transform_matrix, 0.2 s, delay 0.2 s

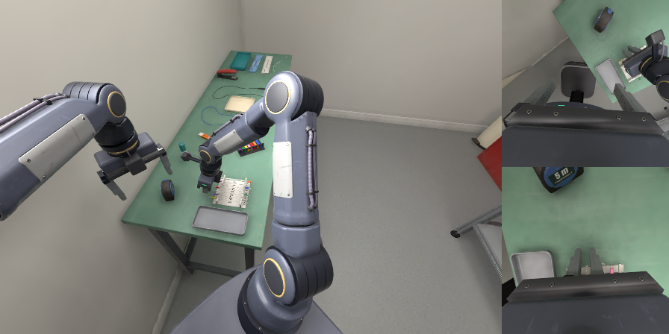R 495 -222 873, 20 17 -97, 65 -76 0, 14. L 442 -55 1114, 0 0 -100, 0 -100 0, 110. Camera 32 -52 1536, 49 -42 -76, -65 -76 0
right matrix: 0.737 0.647 0.196 0.495 0.624 -0.763 0.170 -0.222 0.259 -0.003 -0.966 0.873; gripper: 0.014
left matrix: 1.000 0.000 -0.002 0.442 0.000 -1.000 0.002 -0.055 -0.002 -0.002 -1.000 1.114; gripper: 0.110

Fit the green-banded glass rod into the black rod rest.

right matrix: 0.737 0.647 0.197 0.485 0.624 -0.762 0.169 -0.232 0.260 -0.002 -0.966 0.867
left matrix: 1.000 0.000 -0.001 0.442 0.000 -1.000 0.001 -0.055 -0.001 -0.001 -1.000 1.114
